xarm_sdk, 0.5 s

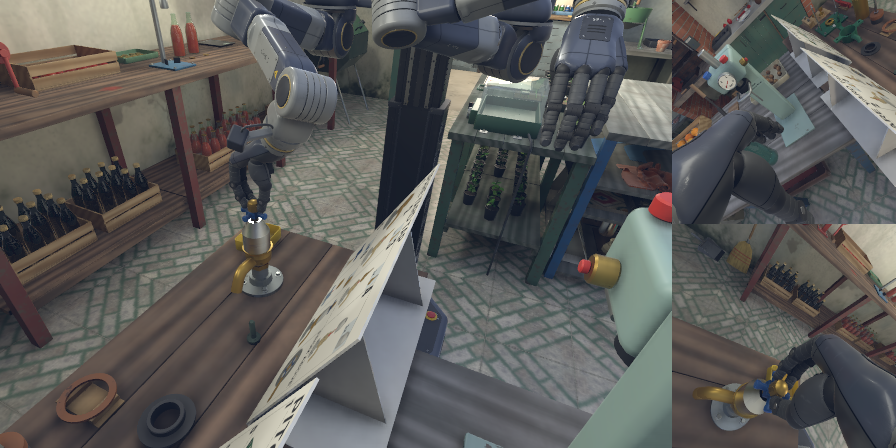R 542 -137 191, -1 0 -100, -24 -97 0, 16, tips 14 31 124, 23 64 125, 5 60 124, -11 43 56, -22 42 51. L 421 294 374, 0 0 -100, -100 0 0, 96, tips 15 12 123, 21 -106 124, 4 -106 125, -13 -107 122, -28 -104 102. Base. Camera 1022 224 546, -76 -32 -56, -41 91 4
right.set_servo_cartesian([541.6, -136.8, 190.9, -179.9, 0.5, -13.8])
right.set_gripper_position(141)
right.move_thumb(14.2, 30.9, 124.3)
right.move_index(23.2, 63.6, 125.4)
right.move_middle(5.4, 60.0, 124.4)
right.move_ring(-10.6, 42.8, 56.3)
right.move_little(-21.9, 41.6, 51.2)
left.set_servo_cartesian([421.4, 293.9, 374.0, 179.9, 0.1, -90.0])
left.set_gripper_position(850)
left.move_thumb(15.1, 12.0, 123.1)
left.move_index(21.1, -105.7, 124.2)
left.move_middle(4.0, -106.2, 125.3)
left.move_ring(-12.5, -106.9, 121.5)
left.move_little(-28.1, -104.4, 102.2)
base.move(0.0, 0.0, 0.0)

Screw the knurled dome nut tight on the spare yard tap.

right.set_servo_cartesian([542.8, -138.0, 190.5, -179.5, 0.2, 42.8])
right.set_gripper_position(245)
right.move_thumb(15.2, 25.1, 124.3)
right.move_index(23.2, 67.6, 125.4)
right.move_middle(6.5, 68.0, 125.7)
right.move_ring(-10.6, 40.8, 62.3)
right.move_little(-21.9, 40.4, 55.4)
left.set_servo_cartesian([421.7, 293.4, 374.2, 179.8, 0.1, -90.0])
base.move(-0.1, 0.0, 0.0)
